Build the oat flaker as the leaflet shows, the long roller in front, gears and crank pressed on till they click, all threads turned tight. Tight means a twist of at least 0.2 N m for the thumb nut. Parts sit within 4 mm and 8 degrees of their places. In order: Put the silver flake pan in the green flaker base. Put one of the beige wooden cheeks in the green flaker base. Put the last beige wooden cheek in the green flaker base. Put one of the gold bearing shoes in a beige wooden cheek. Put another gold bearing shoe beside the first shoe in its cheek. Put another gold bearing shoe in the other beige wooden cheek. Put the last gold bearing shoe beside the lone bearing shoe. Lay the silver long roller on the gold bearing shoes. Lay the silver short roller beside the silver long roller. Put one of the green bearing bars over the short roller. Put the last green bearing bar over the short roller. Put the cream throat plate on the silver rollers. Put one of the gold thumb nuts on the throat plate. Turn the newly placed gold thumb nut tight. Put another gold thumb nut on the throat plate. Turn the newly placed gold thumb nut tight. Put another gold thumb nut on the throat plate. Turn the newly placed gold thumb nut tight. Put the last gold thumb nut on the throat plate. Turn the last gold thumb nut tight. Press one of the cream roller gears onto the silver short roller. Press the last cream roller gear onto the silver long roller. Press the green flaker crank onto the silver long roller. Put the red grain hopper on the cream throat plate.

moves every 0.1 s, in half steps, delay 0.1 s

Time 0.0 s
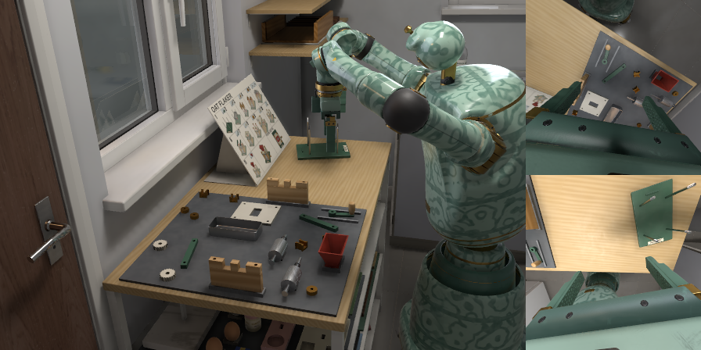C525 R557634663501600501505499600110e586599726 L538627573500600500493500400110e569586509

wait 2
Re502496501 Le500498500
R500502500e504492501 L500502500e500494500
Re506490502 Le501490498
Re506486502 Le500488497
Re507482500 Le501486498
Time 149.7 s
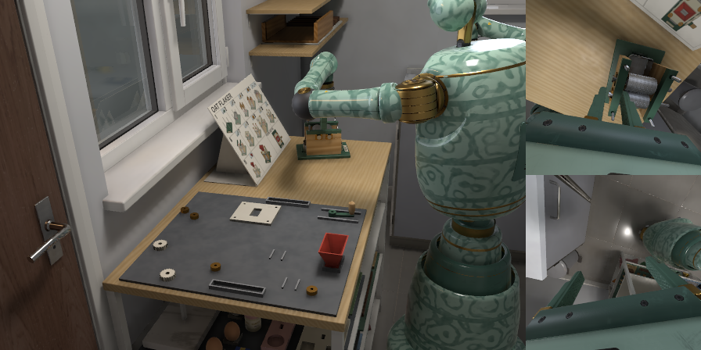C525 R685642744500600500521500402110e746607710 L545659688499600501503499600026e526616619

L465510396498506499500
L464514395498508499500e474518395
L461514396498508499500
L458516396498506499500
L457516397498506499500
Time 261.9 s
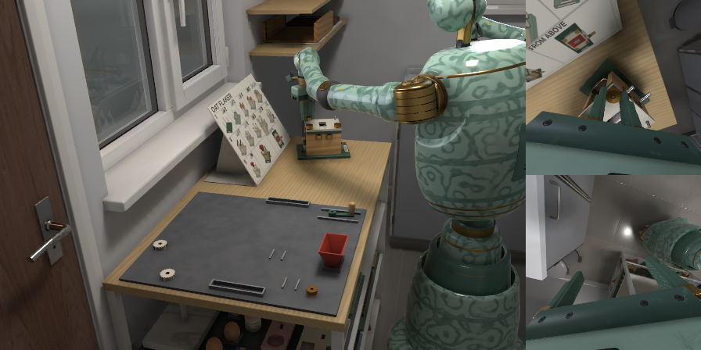C525 R685642743500600500521500402110e746607710 L534660714500600500591500541024e548617644

L501500498
hold
L500498500500492500500
L500498500500454500500
L501498498500412500500
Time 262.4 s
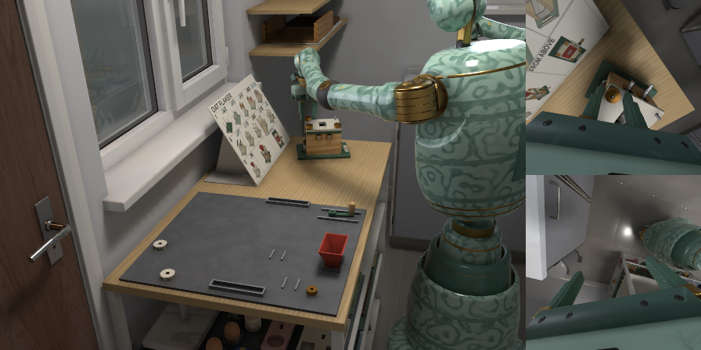C525 R685642743500600500521500402110e746607710 L534660714500600500595500531036e548617644

L500498497500394500500
L500498500500392500500
L500500500499390502500
L501500498499390502500
L501498498500390500500
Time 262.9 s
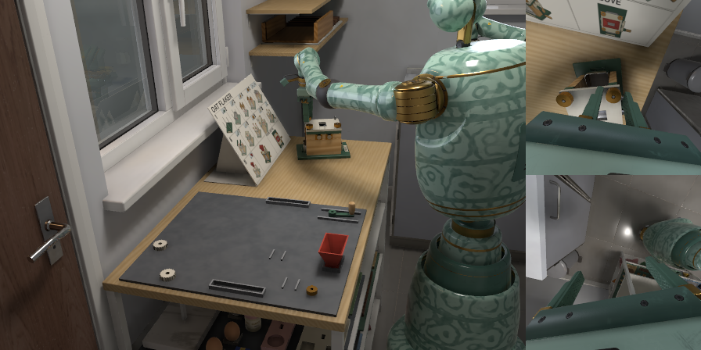C525 R685642743500600500521500402110e746607710 L534660714500600500524500597036e547616644

L501498498500392500500
L500498500499392502500e497488498
L500498500499392502500
L498498499500390500500
L500498497500390500500
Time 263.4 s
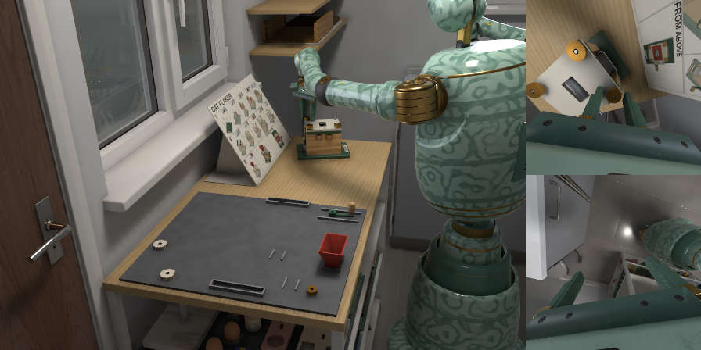C525 R685642743500600500521500402110e746607710 L534660714500600500429500570036e546614644

L501498498500392500500
L501500498500392500500
L498500499499390502500
L500498500500392500500e497486498
L501498498500392500500
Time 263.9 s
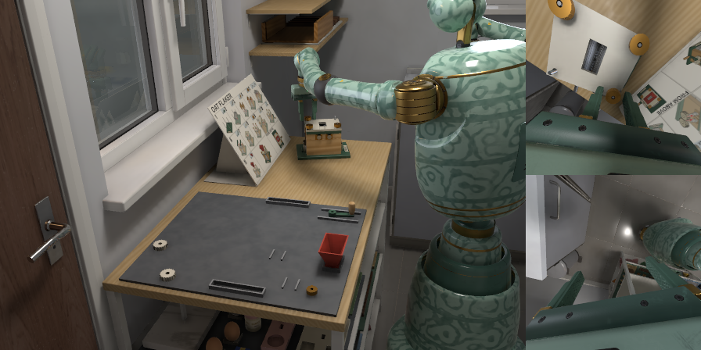C525 R685642743500600500521500402110e746607710 L534660714500600500404500473036e545612643

L501498498500392500500
L501500498500392500500
L500498500500392500500
L498498499499392502500
L501498498500398500500
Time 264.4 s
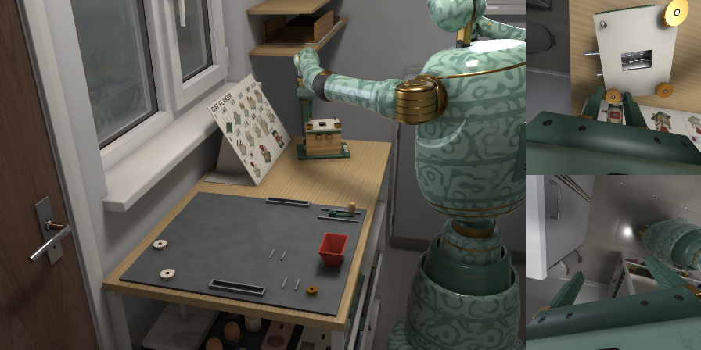C525 R685642743500600500521500402110e746607710 L534660714500600500484500401036e545609643

L501500498502438501500
L500498500502478501500
L500498500500496500500
L501498498500500500464
hold
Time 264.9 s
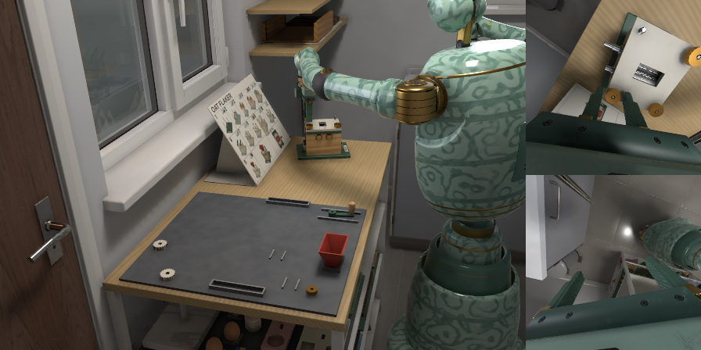C525 R685642743500600500521500402110e746607710 L534660714500600500512500401035e544608643

hold
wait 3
L500500497500546500500
L500500497500594500500
L500500497500608500500
L498500499498610499500e506504502
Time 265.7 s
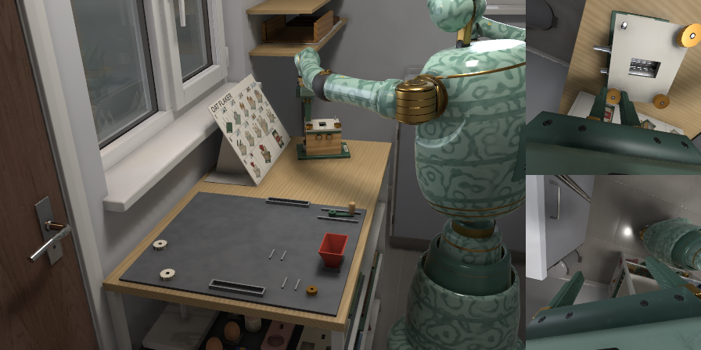C525 R685642743500600500521500402110e746607710 L534660714500600500467500406022e544610642

L500500500498608499500
L500500500500608500500
L500500500500610500500
L500500500500610500500
L501500498500608500500
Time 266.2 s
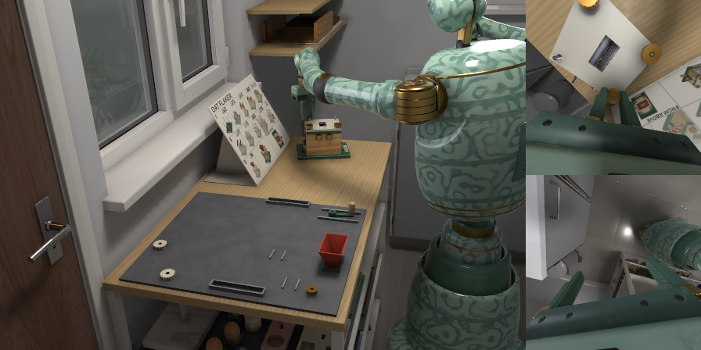C525 R685642743500600500521500402110e746607710 L534660714500600500404500470022e545612643

L503500500500610497500
L503500500500610497500
L503500500500610500500
L503500500500610500500
L503500500500608497500
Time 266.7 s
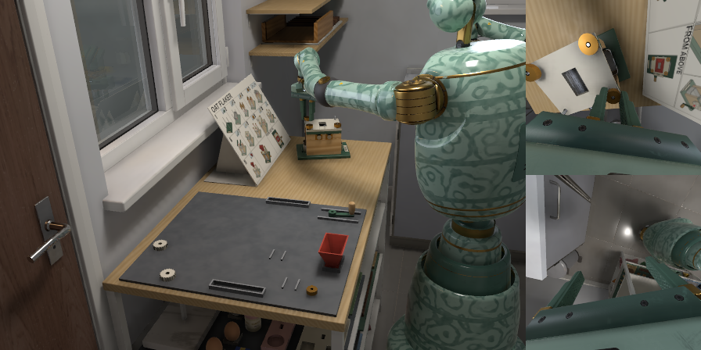C525 R685642743500600500521500402110e746607710 L534660714500600500426500568022e546614643

L504500498500608497500e503500502
L504500498498608499500
L504500498498610499500
L504500498498610499500
L504500498500610497500
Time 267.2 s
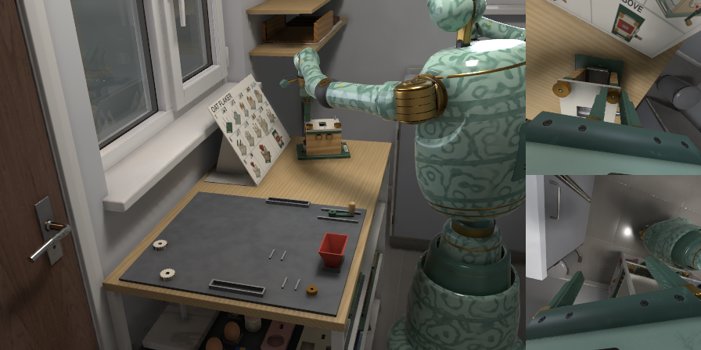C525 R685642743500600500521500402110e746607710 L534660714500600500521500598022e547616644

L505500496500610497500
L505500496498610499500
L505500496498602499500
L504500495498564499500
hold
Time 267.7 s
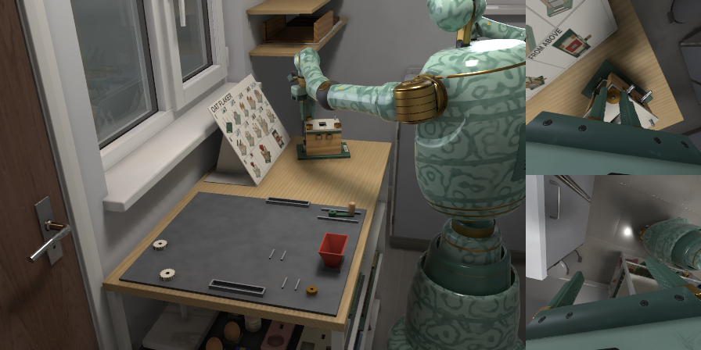C525 R685642743500600500521500402110e746607710 L534660715500600500596500528022e548618644

L504500495
L504500495498500499500
hold
L501498498500500500500
hold
hold
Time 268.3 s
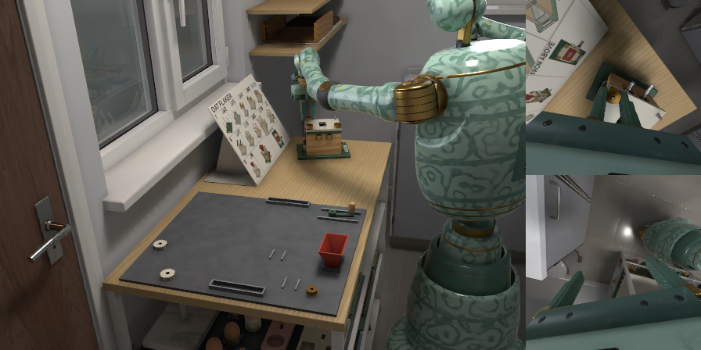C525 R685642743500600500521500402110e746607710 L534660715500600500597500523022e548618644

hold
L501498498500500500500
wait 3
L501498498500500500514
hold
L502500497498498499500
hold
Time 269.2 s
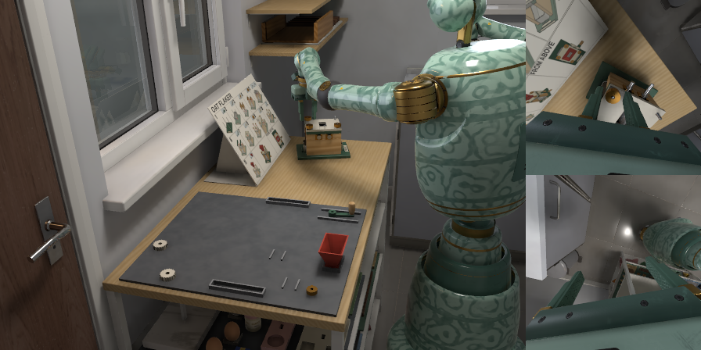C525 R685642743500600500521500402110e746607710 L534660714500600500597500523036e548618644

L501500498
L501498498500474500500
L501498498500434500500
L501498498502408501500
L500498500502402501500
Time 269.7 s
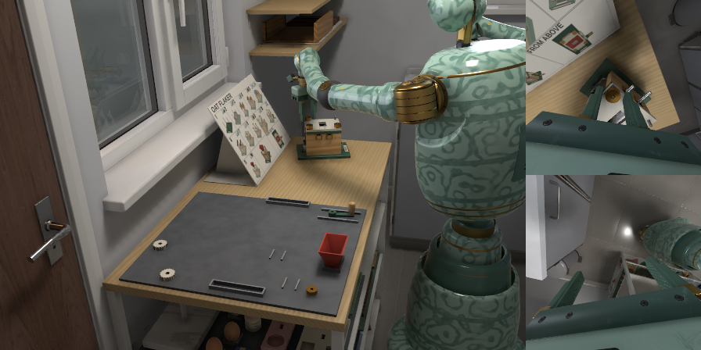C525 R685642743500600500521500402110e746607710 L534660714500600500579500562036e548617644

L498500499500400500500
L500500497500400500500
L501498498499402502500
L500498500500402500500
L500498500500402500500
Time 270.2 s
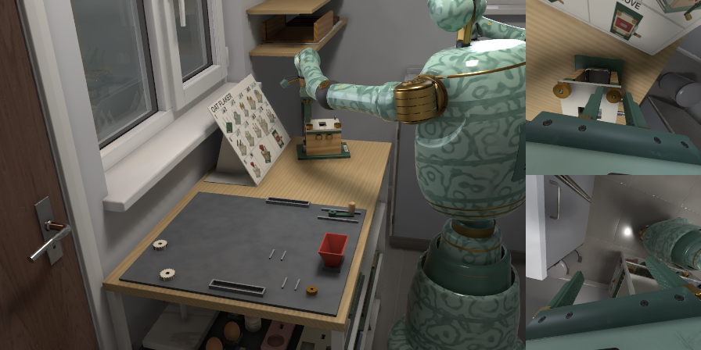C525 R685642743500600500521500402110e746607710 L534660714500600500496500600036e547617644

L500500497500402500500
L501500498500402500500e494488501
L501498498500402500500
L500498500500402500500
L500498500500402500500
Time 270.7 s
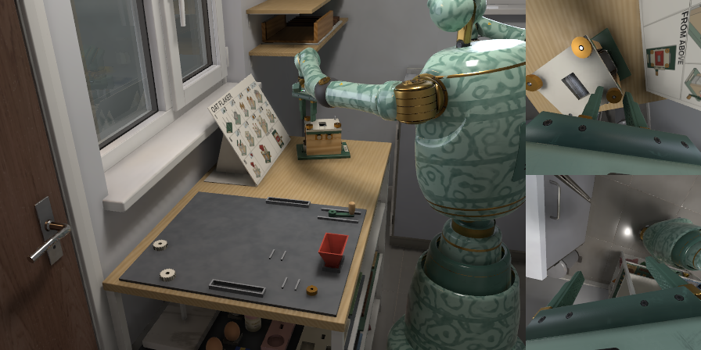C525 R685642743500600500521500402110e746607710 L534660714500600500422500563036e546615643

L501498498500402500500
L500498497500402500500
L498500499500402500500
L500498500500402500500
L501498498500404500500
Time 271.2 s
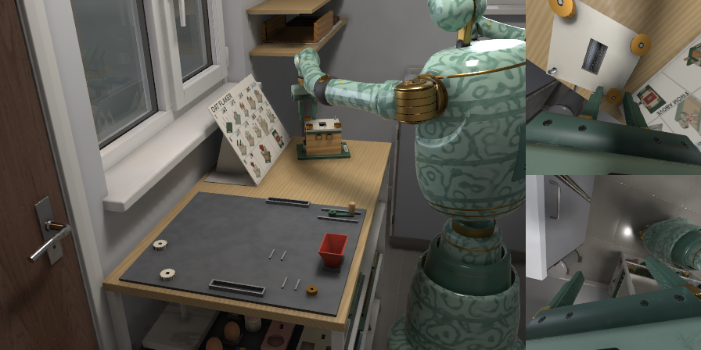C525 R685642743500600500521500402110e746607710 L534660714500600500407500464036e545613643

L501498498500404500500
L501500498500428500500
L500500500500468500500
hold
L501498498500500500464
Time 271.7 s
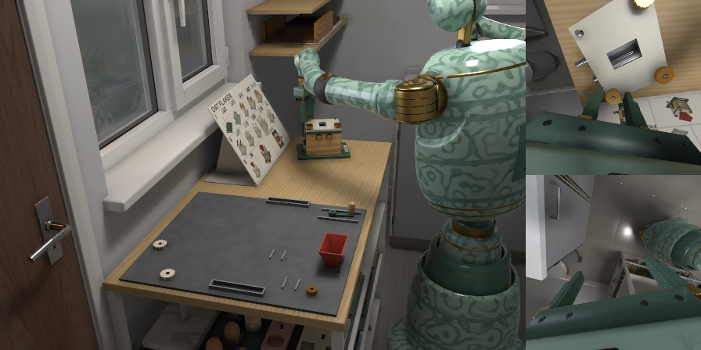C525 R685642743500600500521500402110e746607710 L534660714500600500436500423036e545612643

L501498498
hold
hold
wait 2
L501498498500542500500
L501498498501584498500
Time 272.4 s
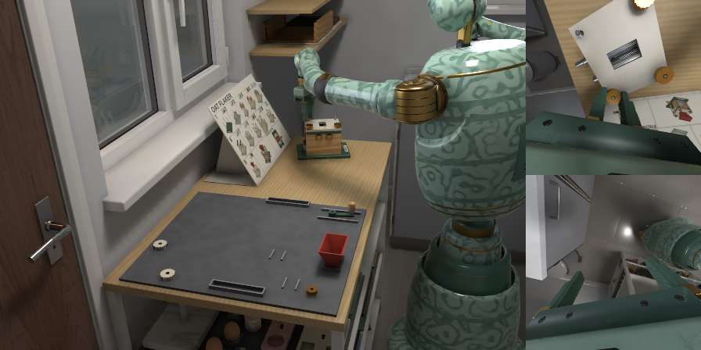C525 R685642743500600500521500402110e746607710 L534660714500600500433500426023e545612643

L501498498501598498500
L501498498500598500500e502500501
L501498498500598500500
L503498500500598500500
L503498500500598500500
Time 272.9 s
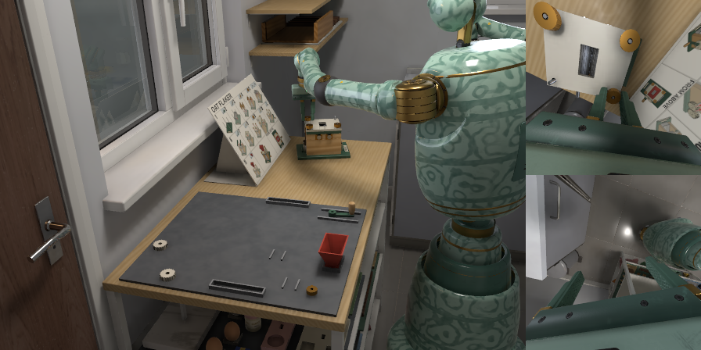C525 R685642743500600500521500402110e746607710 L534660714500600500402500519023e545614643

L503498500498600499500
L503498500498600499500
L503498500500596500500
L501498498500492500500
hold
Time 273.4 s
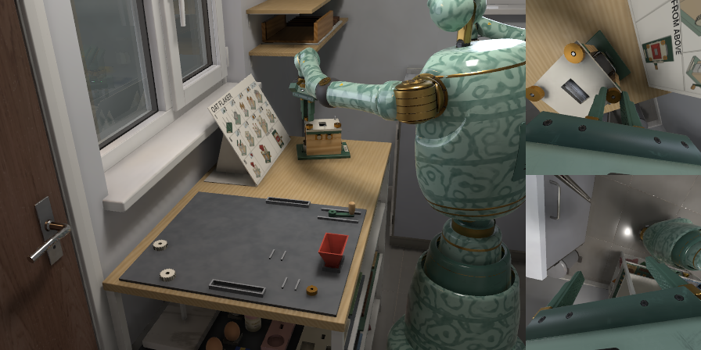C525 R685642743500600500521500402110e746607710 L534660714500600500430500571025e547615644

hold
hold
hold
L501498498500500500514
hold
hold
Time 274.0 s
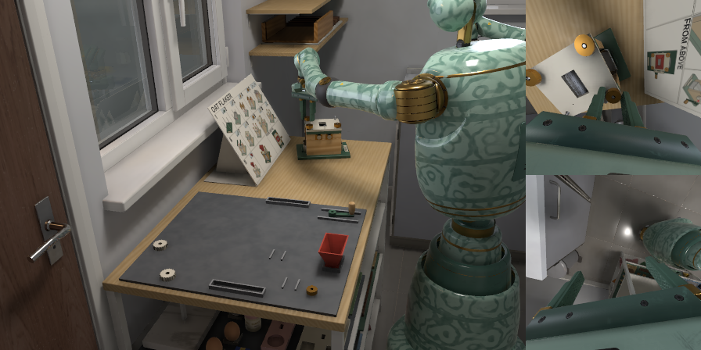C525 R685642743500600500521500402110e746607710 L534660714500600500424500565038e547615644

L498480499500498500500
L498456496500496500500
L490450473500490500500
L479460444500482500500
L466480419500476500500
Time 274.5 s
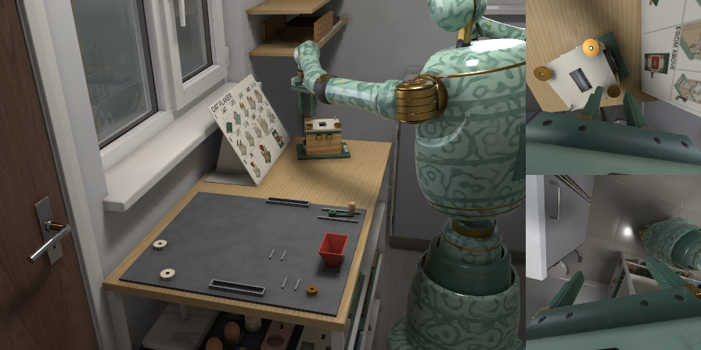C525 R685642743500600500521500402110e746607710 L533653712500600500421500562038e544612642

L462496404498474499500
L461506398498472499500
L460512397498472499500
L461514398498472496500
L460512397497472498500
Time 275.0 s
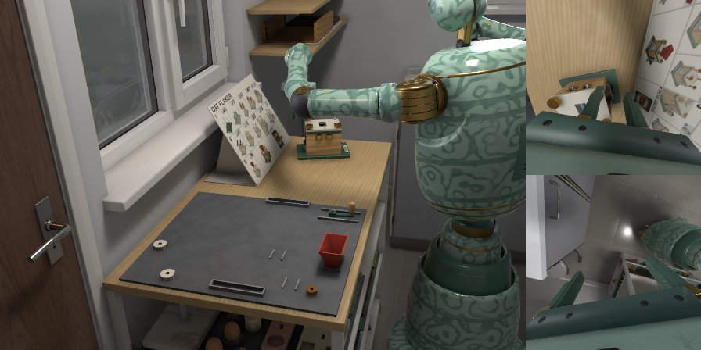C525 R685642743500600500521500402110e746607710 L523652687499600501409499541038e524615617

L461512398498474499500
L463514397498472499500
L460514397498472499500
L461514398498472499500
L460514397498472499500
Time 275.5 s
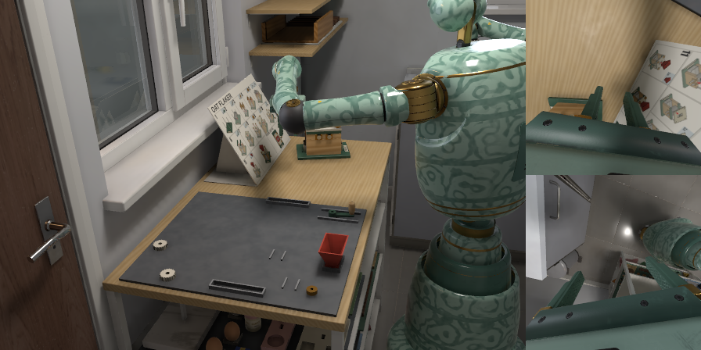C525 R685642743500600500521500402110e746607710 L513655660499600501401499516038e516615589

L460512397498472499500
L461512398498472499500
L461512398498472499500
L461512398498474499500
L462512401500474500500
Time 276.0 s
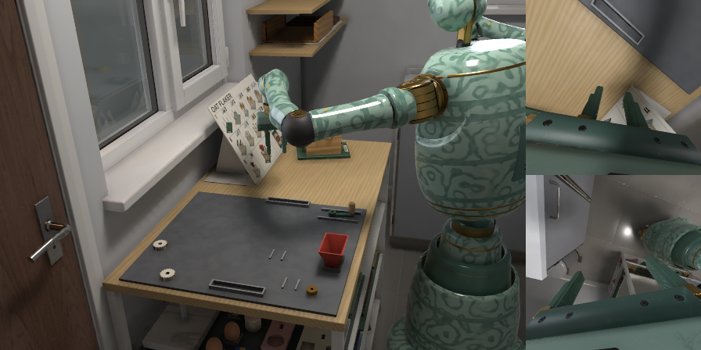C525 R685642743500600500521500402110e746607710 L501659629500600500401500487038e520613558

L460512400500472500500
L460512400500472500500
L460512400499474502500
L462510401499474502500
L463510400498472499500
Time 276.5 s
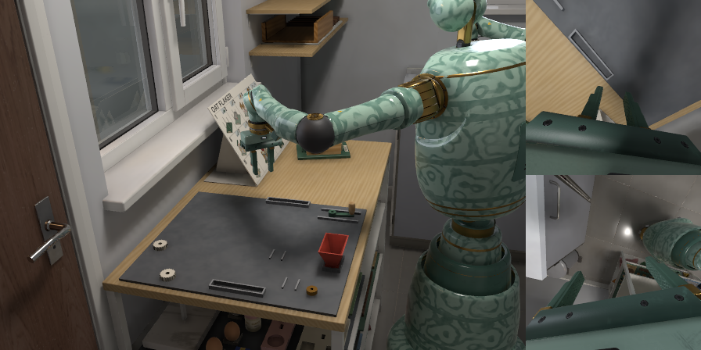C525 R685642743500600500521500402110e746607710 L491662605500600500406500465038e527609542

L463512400498472499500
L462512401500474500500
L460510400499474502500
L461512398499472502500
L463512402499472502500
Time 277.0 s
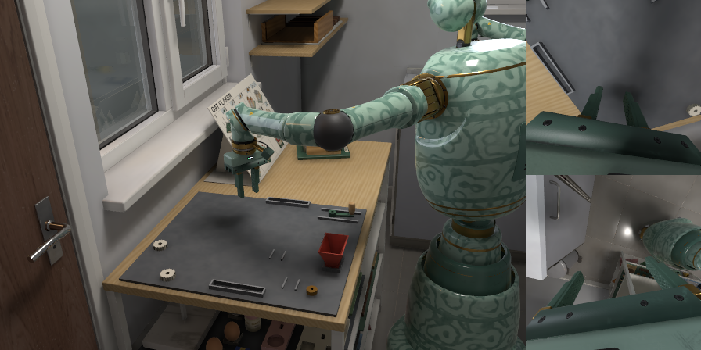C525 R685642743500600500521500402110e746607710 L480666577500600500419500442038e535603531

L463510402499474502500
L462510401500474500500
L462512401500472500500
L461512403499472502500
L462512404499474502500
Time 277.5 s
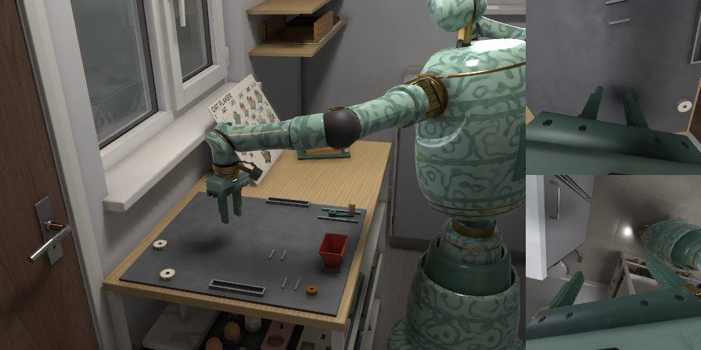C525 R685642743500600500521500402110e746607710 L469669547501600501439501421038e537602529

L464512408499476502500
L469508419499478502500
L476506442499484502500
L487504468499490502500
L494502491
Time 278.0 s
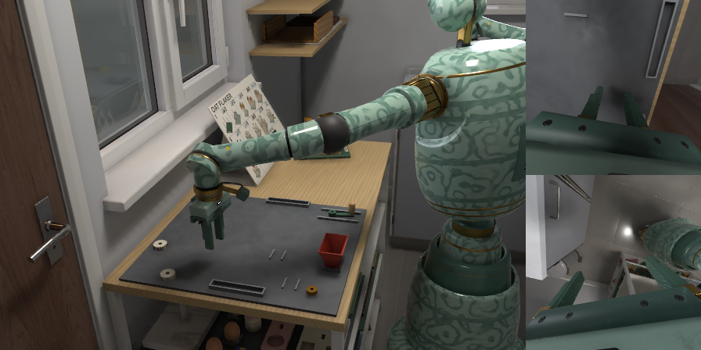C525 R685642743500600500521500402110e746607710 L461672526500600501456501410038e532607534

hold
hold
hold
hold
hold
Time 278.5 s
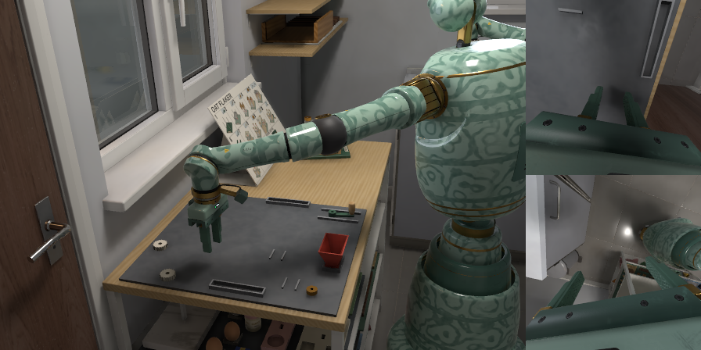C525 R685642743500600500521500402110e746607710 L460672525500600500457500410038e531607535

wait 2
B501498503
B503492513
B507482528
B511472543
L502496504 B514464555
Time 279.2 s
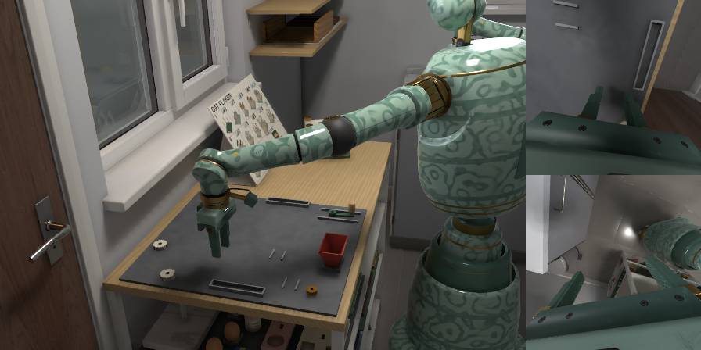C525 R679642750500600500527500404110e744607718 L468673519500600500462500407038e537607533

B517459563
B518457566
B518458566
B515463558
B512469548
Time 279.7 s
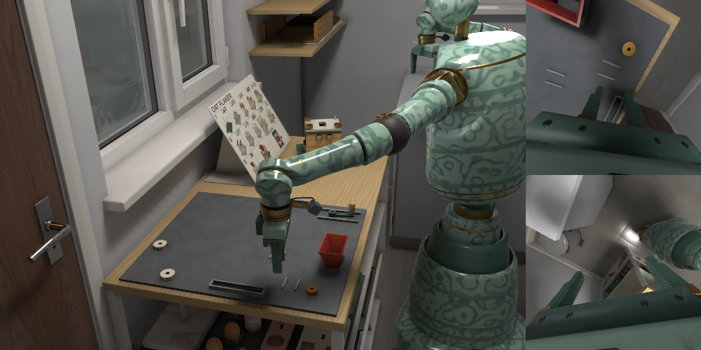C525 R653643775500600500549500413110e724607758 L503672500500600500485500401038e566607530

B509477535
B505488519
hold
hold
hold
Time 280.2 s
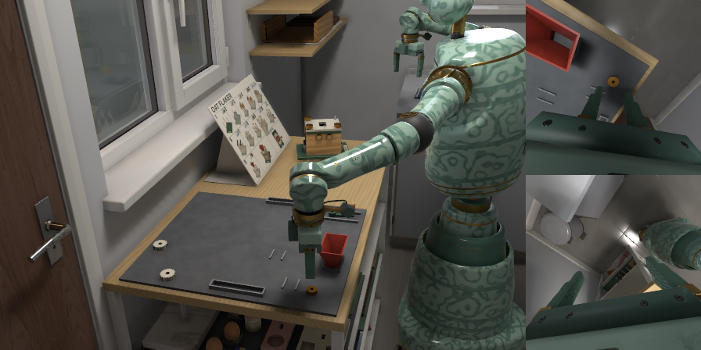C525 R642642782500600500557500418110e711607774 L517672495500600500494500400038e579607531

hold
hold
hold
L501502498
L503516500
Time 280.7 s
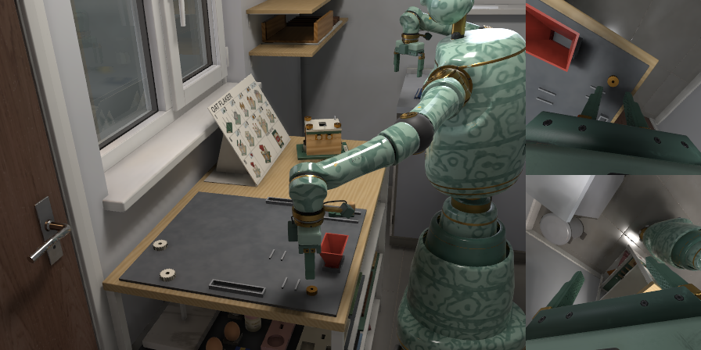C525 R642642782500600500557500418110e711607774 L517672495500600500494500400038e579607531

L506532499
L503538500
L501534498
L501520498
hold
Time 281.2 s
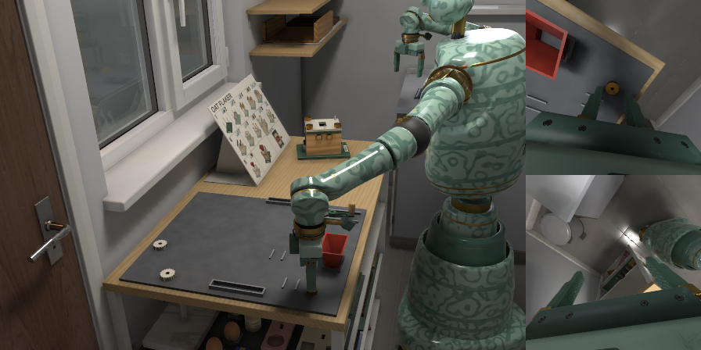C525 R642642782500600500557500418110e711607774 L518681495500600500494500400038e578610532

hold
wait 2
L502514504
L504528505498498499500
L502528501
L501520498500500500500
